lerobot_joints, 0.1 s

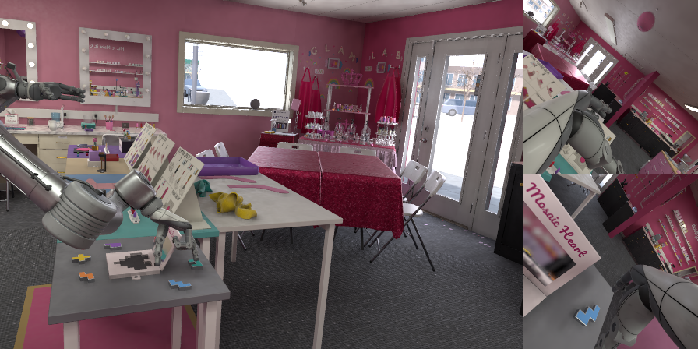R joints 27 59 -55 117 14 -91 74, 561 -386 883, -11 -32 -94, 94 -33 1, 64, tips 10 -4 134, 16 104 135, 6 47 80, -11 43 72. L joints 9 48 25 121 -92 55 -117, 519 281 1290, 29 -94 -17, -96 -28 -9, 104, tips 9 10 133, 25 -112 135, 7 -113 135, -11 -113 131. Torso joints 800. Base. Camera -65 -1308 1371, 70 69 -21, 71 -70 7
{"right_j1.pos": 27.0, "right_j2.pos": 58.6, "right_j3.pos": -55.0, "right_j4.pos": 116.7, "right_j5.pos": 13.8, "right_j6.pos": -90.7, "right_j7.pos": 73.8, "right_grip.pos": 61, "right_thumb_x.pos": 9.6, "right_thumb_y.pos": -4.5, "right_thumb_z.pos": 134.2, "right_index_x.pos": 16.1, "right_index_y.pos": 104.0, "right_index_z.pos": 135.4, "right_middle_x.pos": 6.4, "right_middle_y.pos": 46.7, "right_middle_z.pos": 80.0, "right_ring_x.pos": -10.8, "right_ring_y.pos": 43.5, "right_ring_z.pos": 71.5, "left_j1.pos": 9.1, "left_j2.pos": 48.5, "left_j3.pos": 25.4, "left_j4.pos": 121.3, "left_j5.pos": -92.4, "left_j6.pos": 54.7, "left_j7.pos": -117.4, "left_grip.pos": 100, "left_thumb_x.pos": 8.8, "left_thumb_y.pos": 9.9, "left_thumb_z.pos": 133.1, "left_index_x.pos": 24.9, "left_index_y.pos": -112.5, "left_index_z.pos": 134.8, "left_middle_x.pos": 6.5, "left_middle_y.pos": -112.5, "left_middle_z.pos": 135.3, "left_ring_x.pos": -11.4, "left_ring_y.pos": -113.2, "left_ring_z.pos": 131.3, "t1.pos": 799.6, "forward.pos": 0.0, "left.pos": 0.0, "turn_left.pos": 0.0}

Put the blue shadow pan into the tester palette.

{"right_j1.pos": 24.8, "right_j2.pos": 56.4, "right_j3.pos": -56.7, "right_j4.pos": 112.7, "right_j5.pos": 8.9, "right_j6.pos": -87.2, "right_j7.pos": 75.3, "right_grip.pos": 49, "right_thumb_x.pos": 11.0, "right_thumb_y.pos": 5.0, "right_thumb_z.pos": 134.1, "right_index_x.pos": 16.1, "right_index_y.pos": 94.1, "right_index_z.pos": 135.4, "right_middle_x.pos": 6.5, "right_middle_y.pos": 46.7, "right_middle_z.pos": 79.9, "right_ring_x.pos": -10.6, "right_ring_y.pos": 42.8, "right_ring_z.pos": 71.3, "left_j1.pos": 9.1, "left_j2.pos": 48.5, "left_j3.pos": 25.4, "left_j4.pos": 121.3, "left_j5.pos": -92.4, "left_j6.pos": 54.6, "left_j7.pos": -117.5, "left_grip.pos": 100, "left_thumb_x.pos": 8.8, "left_thumb_y.pos": 9.9, "left_thumb_z.pos": 133.1, "left_index_x.pos": 24.9, "left_index_y.pos": -112.5, "left_index_z.pos": 134.8, "left_middle_x.pos": 6.5, "left_middle_y.pos": -112.5, "left_middle_z.pos": 135.3, "left_ring_x.pos": -11.4, "left_ring_y.pos": -113.2, "left_ring_z.pos": 131.3, "t1.pos": 799.7, "forward.pos": 0.0, "left.pos": 0.1, "turn_left.pos": 0.0}
